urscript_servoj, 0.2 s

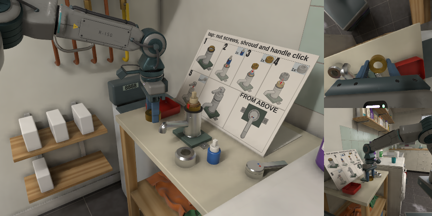R joints -43 55 -67 89 53 72 2, 618 33 846, 0 1 -100, 58 82 1, 49. Torso joints 397. Base. Camera 97 -405 1235, 70 54 -47, 61 -80 -1
servoj([-0.7509, 0.9564, -1.1777, 1.5618, 0.9221, 1.2609, 0.0349])
rq_move(142)
set_torso([0.397])
set_base([0.000, 0.000, 0.0000])

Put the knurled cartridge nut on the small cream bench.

servoj([-0.7584, 1.0058, -1.1704, 1.5926, 0.9808, 1.2246, 0.1957])
rq_move(165)
set_base([0.000, 0.000, 0.0001])
